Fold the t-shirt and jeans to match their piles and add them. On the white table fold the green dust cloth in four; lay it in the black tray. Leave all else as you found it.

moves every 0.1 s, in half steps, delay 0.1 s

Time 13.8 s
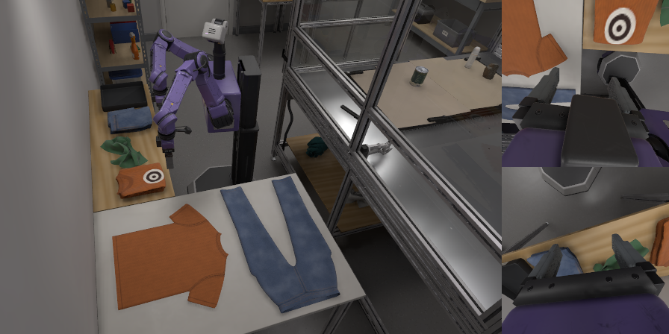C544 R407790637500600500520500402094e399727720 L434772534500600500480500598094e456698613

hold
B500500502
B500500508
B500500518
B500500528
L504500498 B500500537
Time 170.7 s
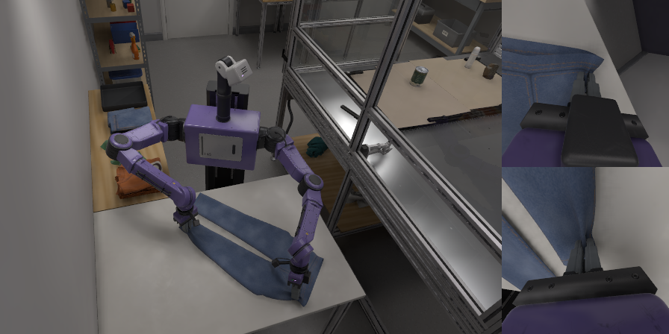C544 R457828484500600499433499426008e387749524 L570825410504594465457470415008e587777511

R502506504
hold
hold
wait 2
R489478485503492500500 L502488501503500500500
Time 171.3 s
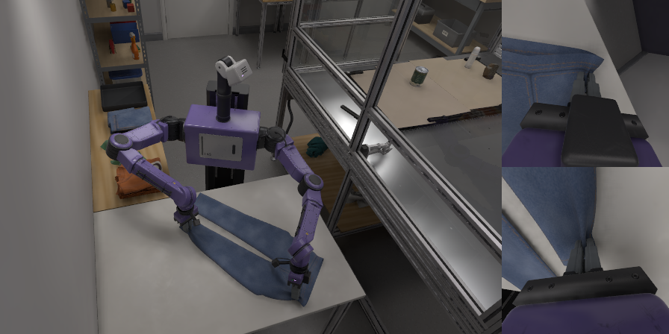C544 R457828484500600499433499426008e387749524 L570825410504594465457470415008e587777511

R478450469503486500500 L502474504507500500500
R470426456500480500500 L504464508510500500500
R472420460500478500500 L505462514510500500500e494488495
R478422469500478500500 L507464517510500500500
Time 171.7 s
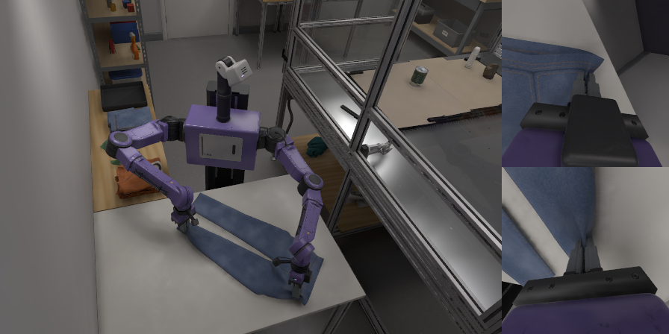C544 R454821479500600500439500421007e386745526 L571822410504595469457473414008e586775510

R485428479500478500500 L509464519509500501500
R493430490495482504500 L510464520512500501500
R497430500488486506500 L512462524513500502500
R500430510483488510500 L513464529516500502500
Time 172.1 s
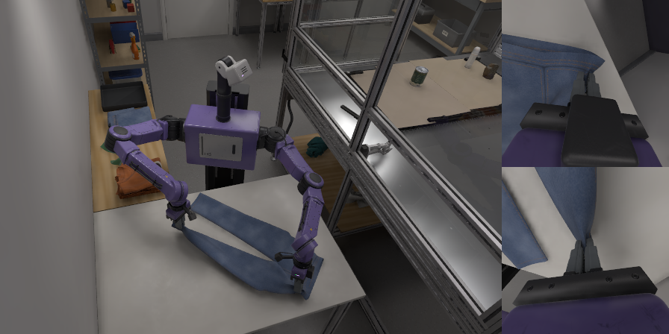C544 R451808475500600498449498414007e387739528 L572816414503597474457478412008e586772510

R501434516483488510500 L515464533516498502500
R503448520483488510500 L517470537517500500500
R504462522485488511500 L517476537516500502500
R507480527482492512500 L518486540509500501500
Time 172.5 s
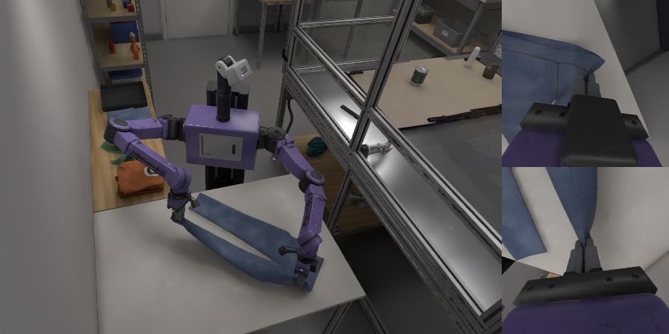C544 R452799478495599489455488412007e386734532 L574810418503598482458485410008e587770510

R510492534480496510500 L520492541499498502500e550512534
R517502545479500509500 L523494544492498501500
R522506555479500509500 L523496546489498502500
R525510560480500510500 L522496548488500503500
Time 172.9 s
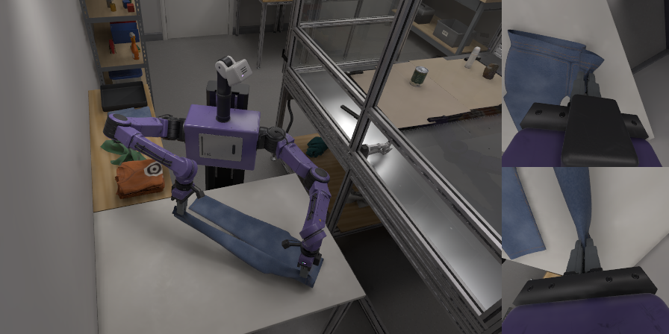C544 R454797484489597476459474413007e386730535 L578808426502599483459485410008e597771517

R526516563480500510500 L520500547488500503500
R527526562484500508500 L522504545487500508500
R527538562489500505500 L522510545485502514500
R525556560493500503500 L522520545484502518500
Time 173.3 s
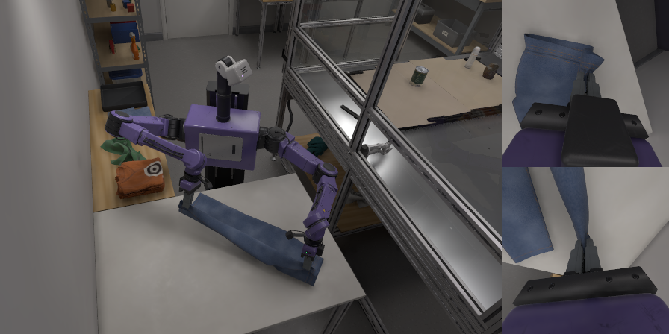C544 R458799493484593466461463416007e388728535 L581808433500597477459479411008e605772524

R524570562496500502500 L520526544485504521500
R525574560496500502500 L518532540484504523500
R525570558496500502500 L517534535482504522500
R523560554 L515532531483502517500
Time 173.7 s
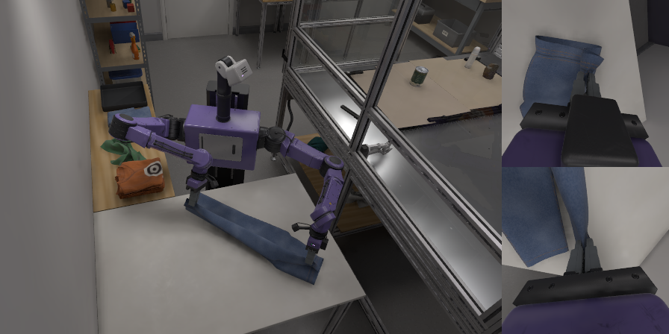C544 R463811504483591463462459417007e396729528 L585813441488594467461465415008e616773541

R522550551 L513530527485502511500
R519542548 L511528523486500509500
R519538546 L509530521485500507500
R517532542 L509532519485500507500
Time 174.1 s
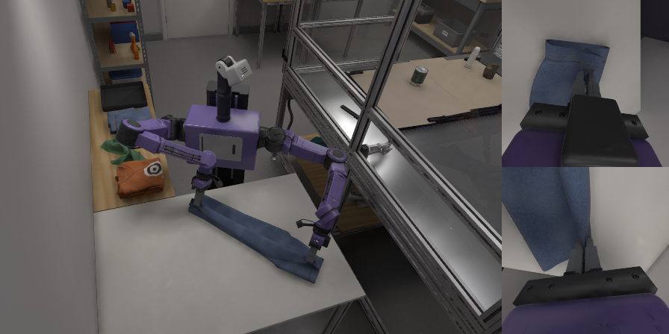C544 R466819512482591461462458418007e401731524 L587817445481590460463456419008e619772548

R516528536 L507530515485500507500
R511518525 L506522509
hold
hold
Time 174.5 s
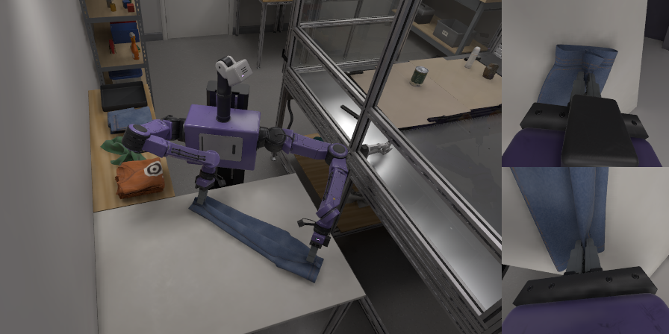C544 R469824519482591462462458418007e408733520 L588823448478585452465447423008e621770555

hold
hold
R500496503500500500519 L500496503500500500518
R501494506 L503496507
